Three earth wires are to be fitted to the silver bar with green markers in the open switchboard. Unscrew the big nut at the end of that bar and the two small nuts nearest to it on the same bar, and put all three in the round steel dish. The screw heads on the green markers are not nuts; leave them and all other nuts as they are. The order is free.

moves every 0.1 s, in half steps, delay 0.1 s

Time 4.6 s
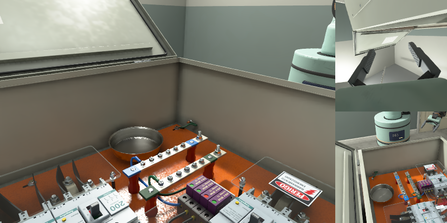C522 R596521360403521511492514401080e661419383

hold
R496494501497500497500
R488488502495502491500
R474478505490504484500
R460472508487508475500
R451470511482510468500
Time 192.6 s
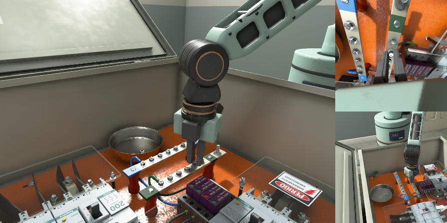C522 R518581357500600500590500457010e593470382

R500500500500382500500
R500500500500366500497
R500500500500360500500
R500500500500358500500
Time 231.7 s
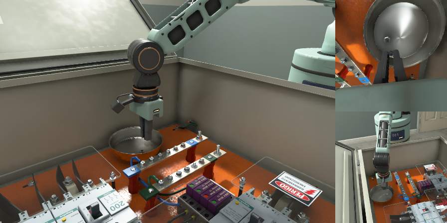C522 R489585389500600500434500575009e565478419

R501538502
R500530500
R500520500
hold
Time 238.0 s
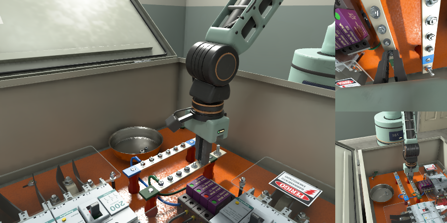C522 R523582361500600500429500570009e579457401

R501498497500352500500
R501498497499352498500
R501498497499350498500
R501498497499350498500
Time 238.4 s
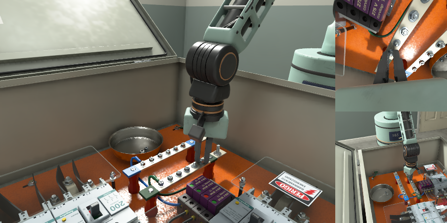C522 R523582361500600500400500497009e574458408

R501498497500350500500
R501498497498358501500
R501498497498388501500
R501498497498426501500
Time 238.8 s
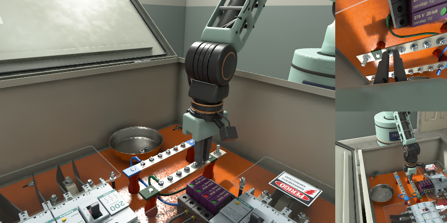C522 R522582361500600500432500427009e570460414

R501498497500462500500
hold
hold
hold
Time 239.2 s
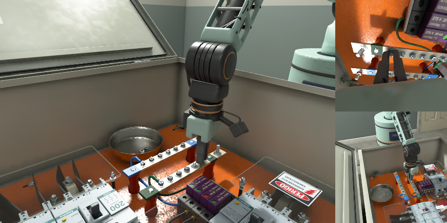C522 R522582361500600500451500413009e570460415

hold
R500498500500500500500
hold
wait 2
R500498500500500500500
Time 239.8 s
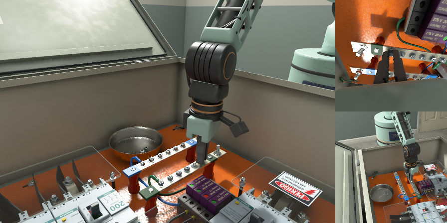C522 R522582361500600500452500412009e569460416

hold
hold
hold
R500498500500500500510
R500498500500500500507
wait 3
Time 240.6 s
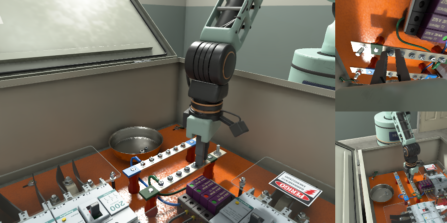C522 R522582361500600500452500412016e569460416

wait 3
R502500499500548500500
R502500499500594500500
R504500499500632500500
R502498499500646500500
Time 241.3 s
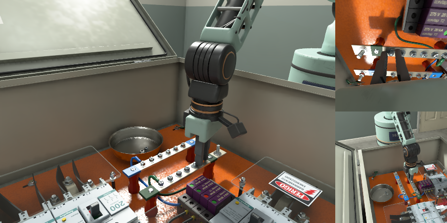C522 R523582361500600500430500428016e571459413

R500498500500650500500
R500498500500652500500
R500498500501652502500
R500498500501652502500
